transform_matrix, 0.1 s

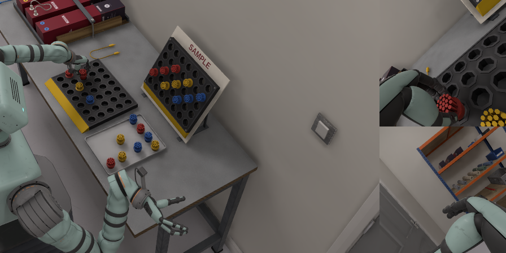R 386 -422 1234, 89 -45 -8, -46 -89 0, 81, tips 13 -10 103, 18 89 104, 3 90 105. L 489 562 860, 3 0 -100, -96 -26 -3, 22, tips 12 -21 104, 20 -56 106, 5 -56 105. Base. Camera -73 -952 2491, 40 49 -78, 85 -52 11
right matrix: 0.073 -0.456 0.887 0.386 -0.036 -0.890 -0.454 -0.422 0.997 0.001 -0.082 1.234; gripper: 0.081; thumb: 0.013 -0.010 0.103; index: 0.018 0.089 0.104; middle: 0.003 0.090 0.105
left matrix: 0.264 -0.964 0.030 0.489 -0.964 -0.265 -0.004 0.562 0.012 -0.028 -1.000 0.860; gripper: 0.022; thumb: 0.012 -0.021 0.104; index: 0.020 -0.056 0.106; middle: 0.005 -0.056 0.105
base: 0.000 0.000 0.000

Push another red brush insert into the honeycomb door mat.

right matrix: 0.073 -0.456 0.887 0.387 -0.037 -0.890 -0.454 -0.422 0.997 0.000 -0.082 1.234
left matrix: 0.272 -0.962 0.035 0.490 -0.962 -0.273 -0.008 0.562 0.017 -0.031 -0.999 0.847; gripper: 0.007; thumb: 0.014 -0.039 0.099; index: 0.018 -0.045 0.103; middle: 0.005 -0.050 0.102
